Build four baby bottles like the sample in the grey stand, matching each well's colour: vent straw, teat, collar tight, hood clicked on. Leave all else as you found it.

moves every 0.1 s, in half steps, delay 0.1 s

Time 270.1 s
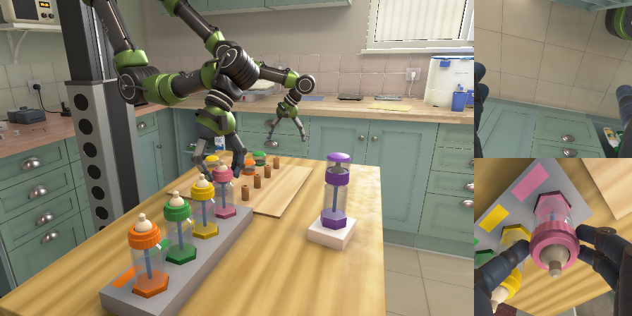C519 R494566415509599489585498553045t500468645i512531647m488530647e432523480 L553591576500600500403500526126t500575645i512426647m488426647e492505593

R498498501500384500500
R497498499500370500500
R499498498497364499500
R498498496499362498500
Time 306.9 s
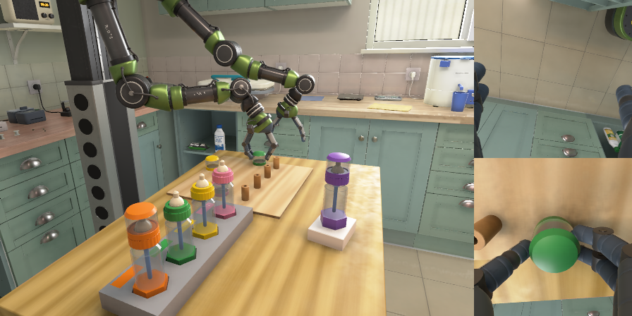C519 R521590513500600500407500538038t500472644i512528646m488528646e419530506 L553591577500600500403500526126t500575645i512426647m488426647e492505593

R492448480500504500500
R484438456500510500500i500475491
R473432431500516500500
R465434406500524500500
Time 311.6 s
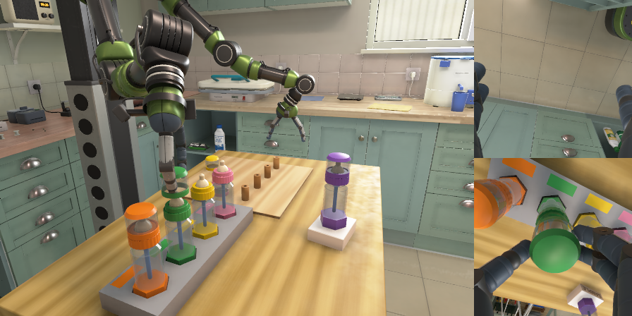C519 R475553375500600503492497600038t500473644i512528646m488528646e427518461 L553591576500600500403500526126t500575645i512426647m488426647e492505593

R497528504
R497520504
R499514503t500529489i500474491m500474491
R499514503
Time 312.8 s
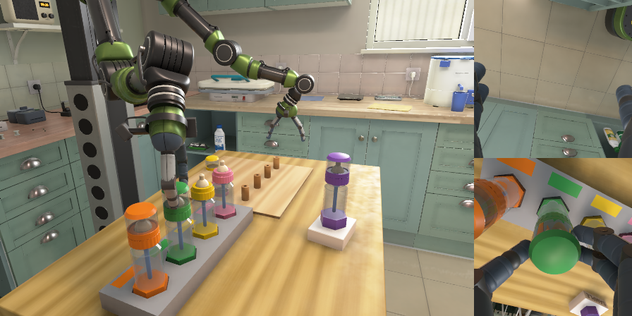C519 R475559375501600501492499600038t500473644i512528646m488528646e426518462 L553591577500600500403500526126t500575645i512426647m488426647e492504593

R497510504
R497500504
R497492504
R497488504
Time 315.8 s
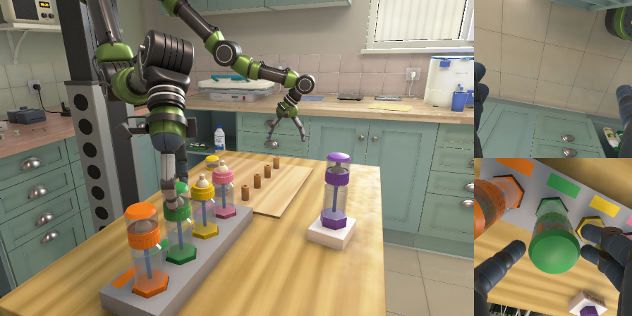C519 R475559375500600503492497600055t500463645i512536647m488535646e426519462 L553591576500600500403500526126t500575645i512426647m488426647e492505593

R499490503
R497482504
R497470504
R497454513500498500500
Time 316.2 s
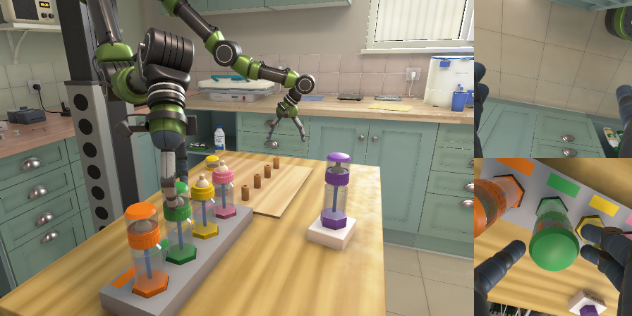C519 R475558375500600503492497600055t500463645i512536647m488535646e426519462 L553591576500600500403500526126t500575645i512426647m488426647e492505593

R499440525
R501442549
R501452576500498500500
R501474606500496500500
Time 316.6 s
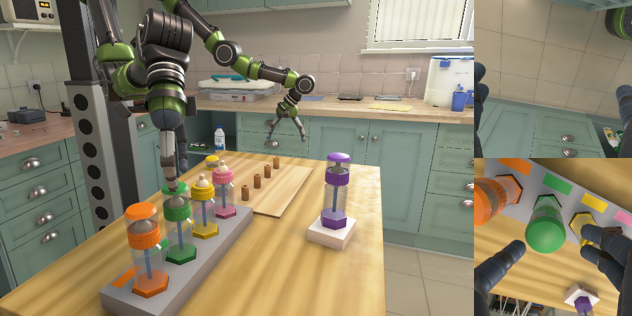C519 R476549379500600502491498600055t500463645i512536647m488535646e427519463 L553591576500600500403500526126t500575645i512426647m488426647e492505593

R502492625500492500500
R501512637500492500500
R503524640500490500500
R504532642500490500500
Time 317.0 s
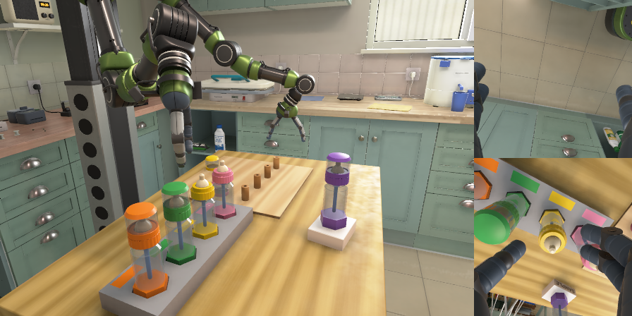C519 R476547398501600502488498599055t500463645i512536647m488535646e422525475 L553591576500600500403500526126t500575645i512426647m488426647e492505593

R503536640500488500500
R502540639500486500500
R502540639500484500500
R502540639500480500500
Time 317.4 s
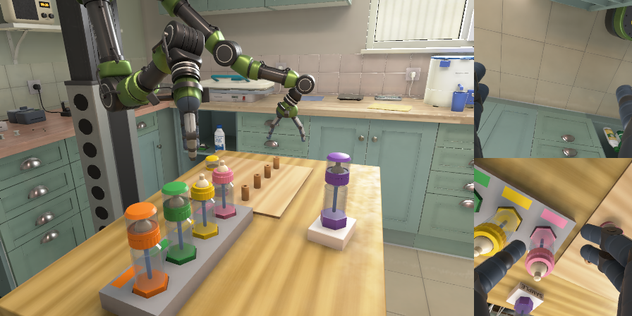C519 R477554425500600501480499598055t500463645i512536647m488535646e410531494 L553591576500600500403500526126t500575645i512426647m488426647e492505593

R503540640500480500500t500499500i500501500m500502500
R503540640500478500500
R502540639502476499500m500501500
R502542639502472499500t500499500
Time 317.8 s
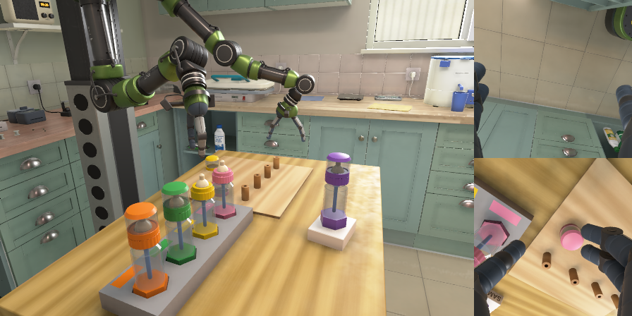C519 R478560446500600500470500595056t500463645i512536647m488537646e401533502 L553591576500600500403500526126t500575645i512426647m488426647e492505593

R502542639502470499500
R502542639500468500500
R504540638500466500500
R504542638502464499500
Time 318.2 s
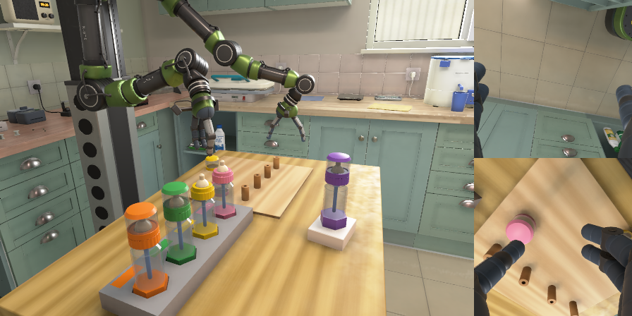C519 R479568472500600500452500588057t500462645i512536647m488537646e387532506 L553591576500600500403500526126t500575645i512426647m488426647e492505593

R502542634502464499500
R502542625502466499500
R501538610502470499500
R502534587502476499500
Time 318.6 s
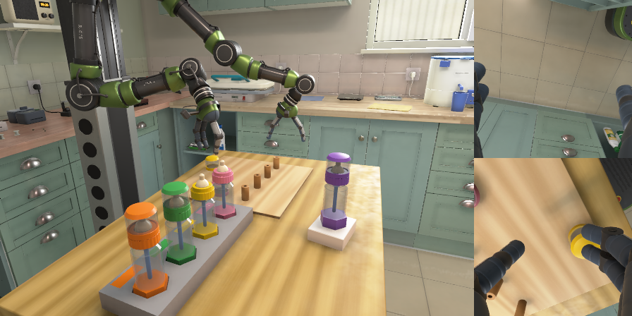C519 R479574492500600499437501578057t500462645i512536647m488537646e382531503 L553591577500600500403500526126t500575645i512426647m488426647e492505593

R501528563502482499500
R500518536
hold
R498502505
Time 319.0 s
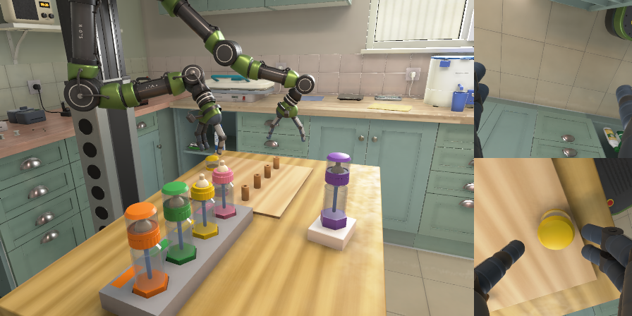C519 R480580504500600499428501570057t500462645i512536647m488537646e382531500 L553591577500600500403500526126t500575645i512426647m488426647e492505593

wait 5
R499500498
hold
hold
hold
R497512499
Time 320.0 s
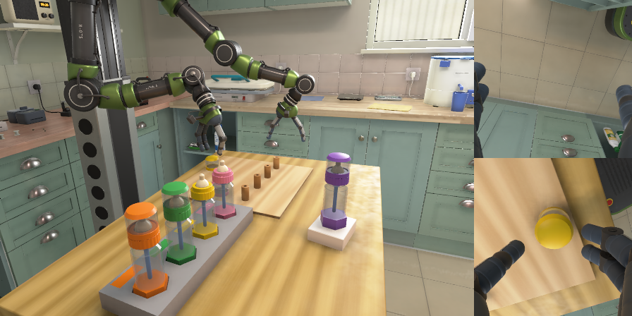C519 R480580504500600500428500569057t500462645i512536647m488537646e382531500 L553591577500600500403500526126t500575645i512426647m488426647e492505593

R497526499
R497538499
R497544499
R498538501500500500500
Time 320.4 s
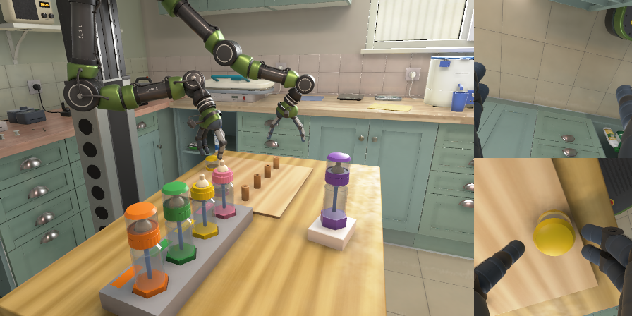C519 R480585504500600500428500569057t500462645i512536647m488537646e382531500 L553591577500600500403500526126t500575645i512426647m488426647e492505593

R498532501t500504500i500496500m500496500
R498520501t500505500i500495500m500495500
R498512501t500505500i500495500m500495500
Rt500505500i500495500m500495500
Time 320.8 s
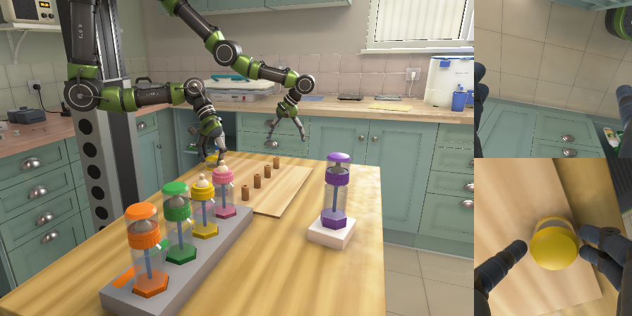C519 R480590504500600500428500569050t500466645i512533647m488533646e382531500 L553591577500600500403500526126t500575645i512426647m488426647e492505593

R497502499t500505500i500495500m500495500
Rt500505500i500495500m500495500
Rt500499500i500499500m500495500
Rt500511497i500492498m500492498
Rt500523492i500483495m500484495
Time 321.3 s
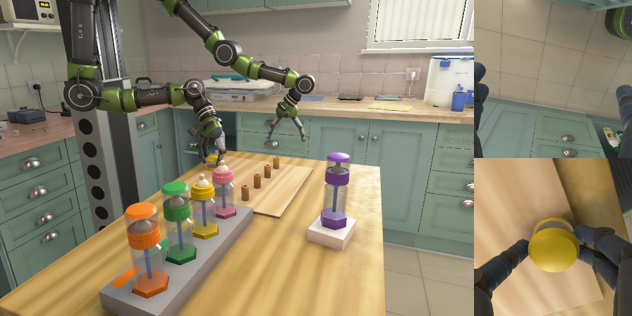C519 R480590504500600500428500569043t500469646i512529647m488529647e382531500 L553591577500600500403500526126t500575645i512426647m488426647e492505593

R498494501t500533486i500476492m500477492
R498482501t500531487i500476492m500476492
R498466496t500530488i500475492m500475492
R500448487500504500500t500529489
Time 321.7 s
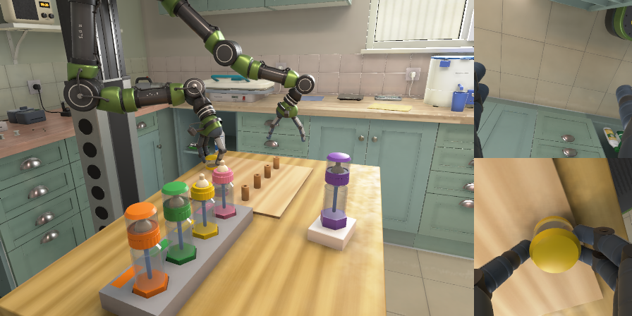C519 R480589504500600500428500569038t500473644i512528646m488528646e382531500 L553591577500600500403500526126t500575645i512426647m488426647e492505593

R501432468500512500500
R502424443500520500500
R502424416501530502500
R503430397501536502500
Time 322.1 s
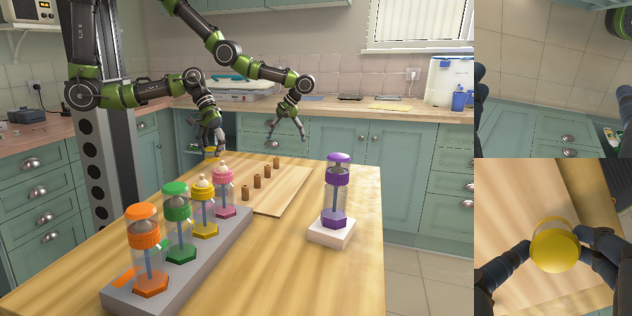C519 R480579499500600500432500573038t500473644i512528646m488528646e382531501 L553591577500600500403500526126t500575645i512426647m488426647e492505593

R503438384500540500500
R504446377498540501500
R502452373498540501500
R503456370500538500500
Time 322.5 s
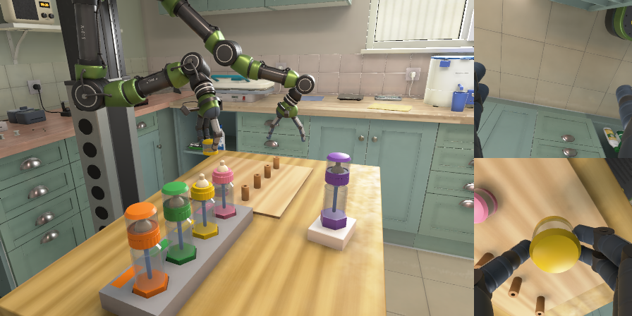C519 R481568481500600501449499586038t500473644i512528646m488528646e388532505 L553591577500600500403500526126t500575645i512426647m488426647e492505593

R505458369500536500500
R505460369500536500500
R505460369498534501500
R504460368498532501500
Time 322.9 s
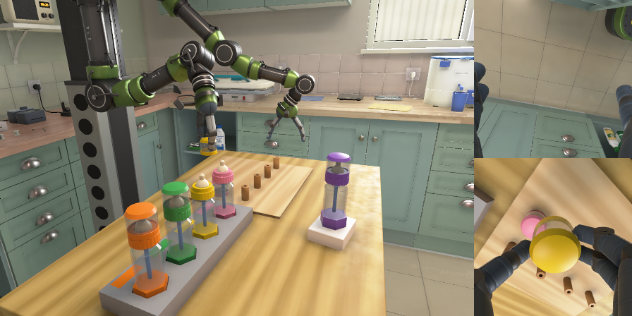C519 R482561459500600502469498595038t500473644i512528646m488528646e399533503 L553591577500600500403500526126t500575645i512426647m488426647e492505593

R502460368499530503500
R503460370500528500500
R503458370500526500500
R503460370500524500500
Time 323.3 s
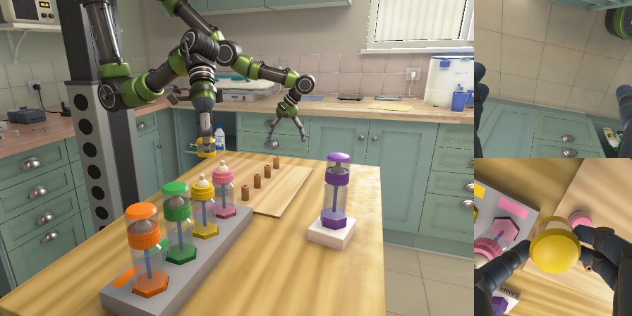C519 R483554434500600503489497599038t500473644i512528646m488528646e415530492 L553591576500600500403500526126t500575645i512426647m488426647e492505593

R503462370498522501500
R503466370498520501500
R504472377500518500500
R503480388500516500500
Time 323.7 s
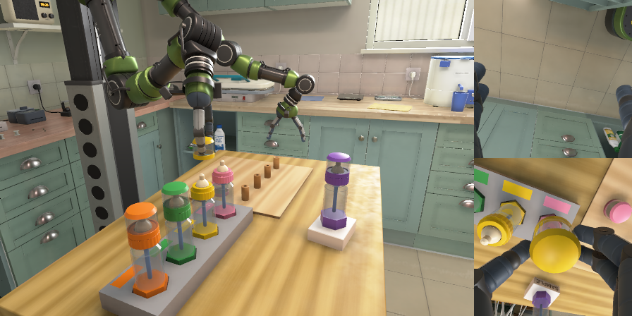C519 R484549414500600503501497600038t500473644i512528646m488528646e424527482 L553591576500600500403500526126t500575645i512426647m488426647e492505593

R502492411500512500500
R501506436497508499500
R499512462497506499500
hold
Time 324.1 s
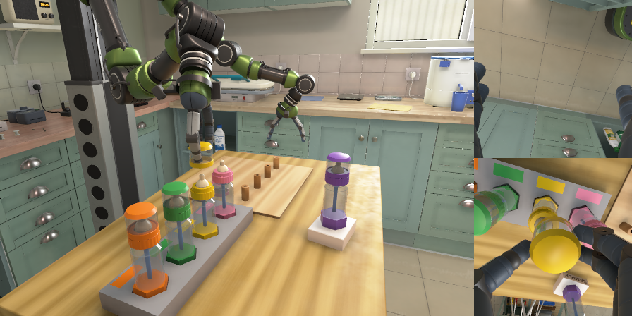C519 R485547397500600504509496600038t500473644i512528646m488528646e430521471 L553591576500600500403500526126t500575645i512426647m488426647e492505593

hold
R498498501
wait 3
R499498503
hold
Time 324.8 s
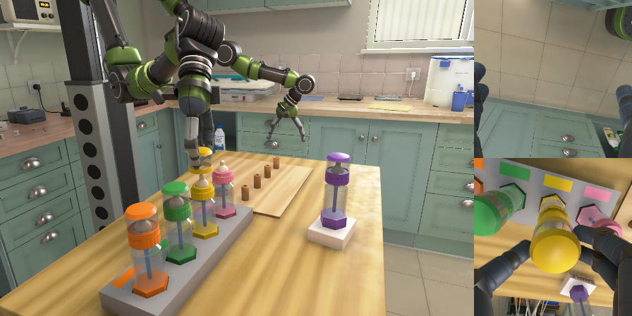C519 R485549395500600503510497599038t500473644i512528646m488528646e430521470 L553591576500600500403500526126t500575645i512426647m488426647e492505593

hold
R497508504
R497520504502500499500
R497530504t500528490i500474491m500474491
R497536504
R499534503
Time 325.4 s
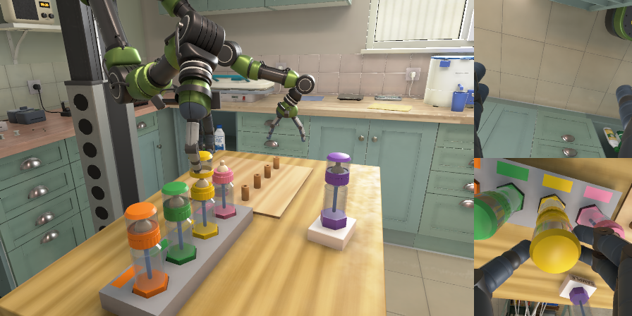C519 R485552395501600503510497599038t500473644i512528646m488528646e429521471 L553591576500600500403500526126t500575645i512426647m488426647e492505593

R499530503
R499522503
R496516502
R496514502
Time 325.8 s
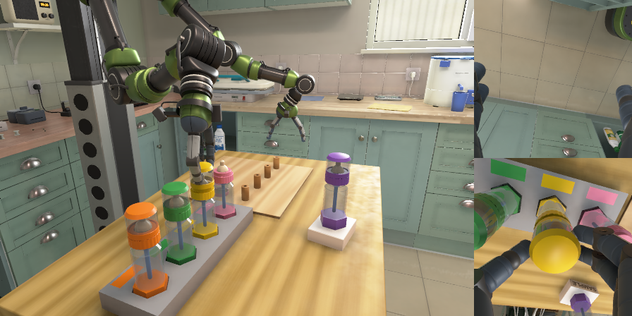C519 R485557395501600504510496599038t500472644i512528646m488528646e428522472 L553591576500600500403500526126t500575645i512426647m488426647e492505593

R496516502
R499518503
R499524503
R499526503
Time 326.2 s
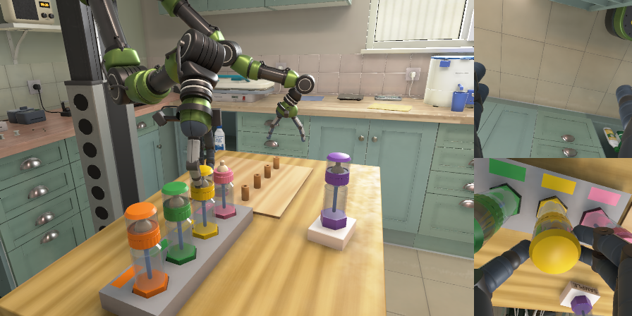C519 R485559395501600503510497599038t500472644i512527646m488528646e428522472 L553591577500600500403500526126t500575645i512426647m488426647e492505593

R498530501t500530488i500476492m500476492
R498530501
hold
R497520504
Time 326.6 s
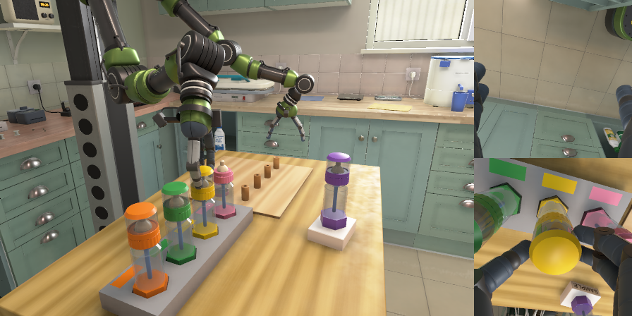C519 R485559395501600502510497599038t500473643i512528646m488528646e428522472 L553591577500600500403500526126t500575645i512426647m488426647e492504593

R497510504
R497500504
R497492504
R497488504
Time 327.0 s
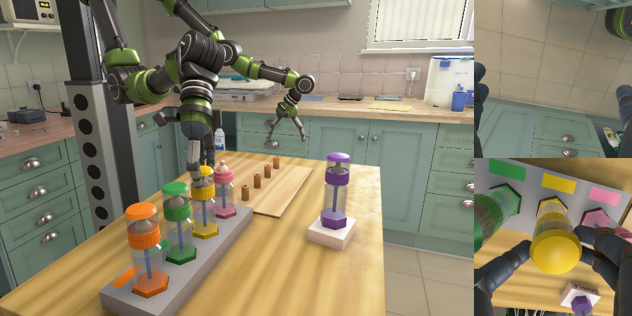C519 R485559395501600503510497599038t500473643i512528646m488528646e428522472 L553591576500600500403500526126t500575645i512426647m488426647e492504593

R497482504
hold
hold
hold
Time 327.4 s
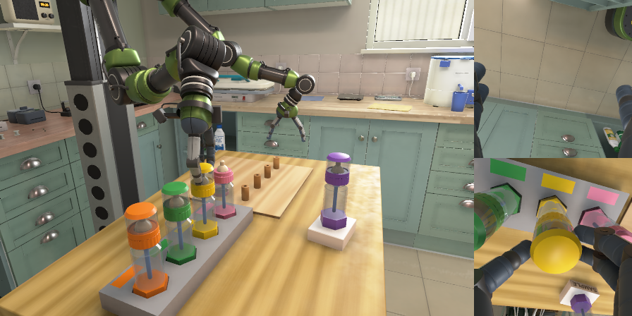C519 R485557395501600503510496599038t500473643i512528646m488529646e428522472 L553591576500600500403500526126t500575645i512426647m488426647e492505593

hold
hold
R498502501
R498506501
R497508504
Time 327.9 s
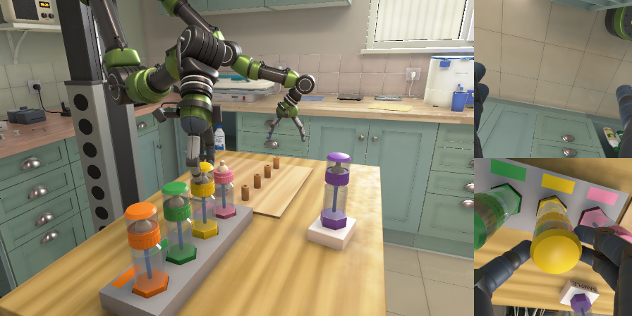C519 R485557395501600503510497599038t500473643i512528646m488529646e428522472 L553591576500600500403500526126t500575645i512426647m488426647e492505593

R497508504t500522493i500481495m500481495
R497506504t500508498i500493499m500493499
Rt500499500i500501500m500501500
Rt500498500i500502500m500502500
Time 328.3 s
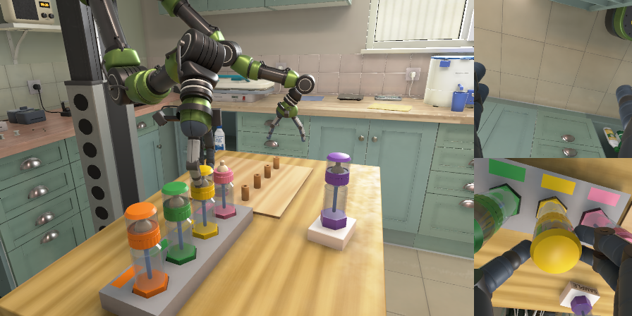C519 R485559395501600503510496599040t500472644i512529646m488530646e428522472 L553591576500600500403500526126t500575645i512426647m488426647e492505593

Rt500497500i500503500m500503500
Rt500497500i500504500m500504500
Rt500494501i500505500m500505500
Rt500494501
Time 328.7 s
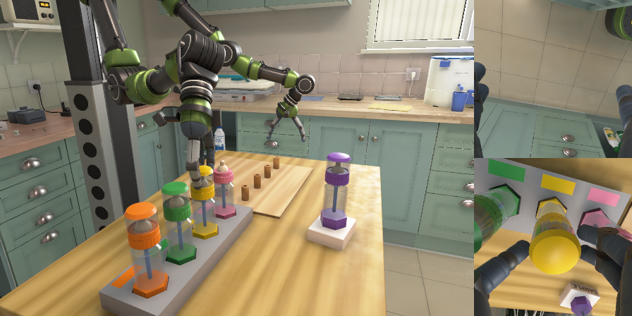C519 R485559395501600504510496599048t500468644i512533646m488534646e428522472 L553591576500600500403500526126t500575645i512426647m488426647e492505593

R498498501
Rt500498501
hold
R499496503
hold
R499494503
R498492501
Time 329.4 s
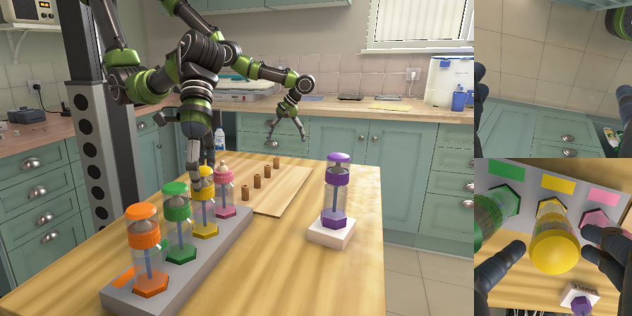C519 R485559395501600504510496599055t500463645i512536646m488536646e428522472 L553591576500600500403500526126t500575645i512426647m488426647e492505593

R498484501
R497472504
R497454508
R498440514500498500500
